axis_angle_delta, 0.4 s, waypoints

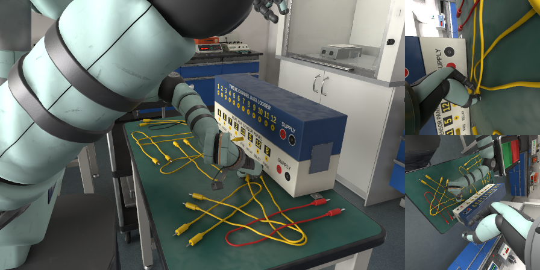R 499 -100 452, 46 -39 -80, 0 90 -44, 8, tips 13 24 105, 13 54 105, 6 37 63. L 568 121 11, 15 63 -76, -97 25 2, 1, tips 13 -30 104, 13 -50 105, 5 -37 59. Base. Camera 255 -554 458, 24 89 -39, 97 -26 -1

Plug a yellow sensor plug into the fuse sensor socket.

right position: 0.0 0.0 0.0; rotation: 0.32 -0.85 0.42 0.5; gripper: 0.8; thumb: 0.0 0.0 0.0; index: 0.0 0.0 0.0; middle: 0.0 0.0 -0.1
left position: -0.1 0.0 0.2; rotation: -0.38 0.82 -0.43 0.3; gripper: 0.0; thumb: 0.1 -1.4 -0.5; index: 0.3 1.6 -0.6; middle: 0.0 0.0 -0.4
